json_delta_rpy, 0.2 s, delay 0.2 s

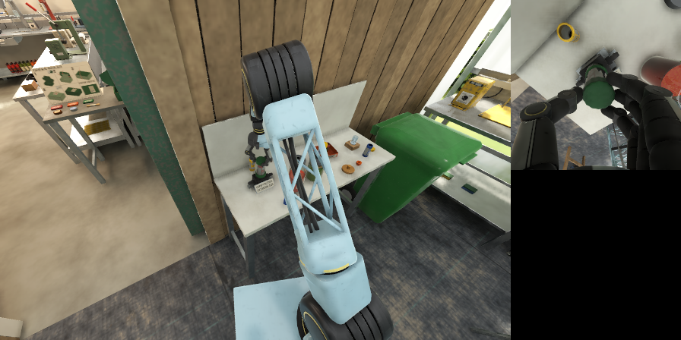R 763 64 183, 0 -2 -100, -33 -94 2, 47, tips 0 -31 176, 30 25 177, 0 39 179, -30 21 176. Camera 21 192 876, 69 -10 -72, -14 -99 0

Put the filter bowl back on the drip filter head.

{"arm": {"position": {"x": 1.4, "y": -1.3, "z": -1.2}, "rotation": {"roll": 0.0, "pitch": 0.0, "yaw": -19.6}, "grip": 0.21, "thumb": {"thumb_x": 0.0, "thumb_y": -4.7, "thumb_z": 1.9}, "middle": {"middle_x": 0.0, "middle_y": 6.6, "middle_z": 2.0}}}
